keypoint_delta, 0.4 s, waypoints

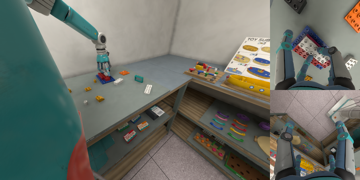R 521 -24 -135, 0 100 0, -61 0 79, 126, tips 0 -73 123, 72 0 123, 0 72 123, -72 0 123. L -224 268 636, -1 100 2, 82 0 57, 19, tips 0 16 122, 76 0 122, 0 -16 122, -80 0 121. Base. Head 52 34. Camera 326, 0 57 82, 100 0 0

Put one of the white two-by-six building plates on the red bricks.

R500500500t500500500i500500500m500500500r500500500 L500507500488500491513500508t500490495i502500499m500515492r494500496 E500500
